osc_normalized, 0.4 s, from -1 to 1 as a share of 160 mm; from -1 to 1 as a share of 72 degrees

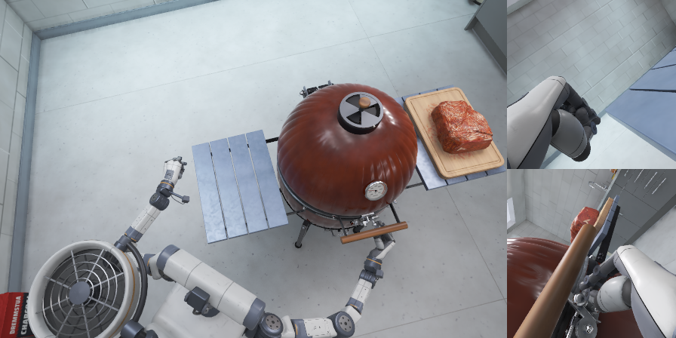R 618 -370 838, 69 69 20, 71 -71 0, 0, tips 15 42 124, 24 49 125, 6 49 125, -10 41 60, -21 40 55. L 417 473 877, 63 21 -75, -71 -25 -66, 0, tips 21 -44 80, 18 -46 124, 6 -44 74, -10 -40 66, -22 -38 60. Camera 144 -170 2108, 30 27 -91, 53 -84 -7

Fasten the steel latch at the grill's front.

[-0.090, 0.087, 0.082, 0.020, -0.013, 0.003, 1.00, 0.015, 0.101, -0.057, -0.013, -0.049, -0.026, -0.004, -0.049, -0.030, -0.002, 0.006, -0.015, -0.004, 0.008, -0.017, 0.000, 0.000, 0.000, 0.000, 0.000, 0.000, 1.00, 0.000, 0.000, 0.000, 0.000, 0.000, 0.000, 0.000, 0.000, 0.000, 0.000, 0.000, 0.000, 0.000, 0.000, 0.000]
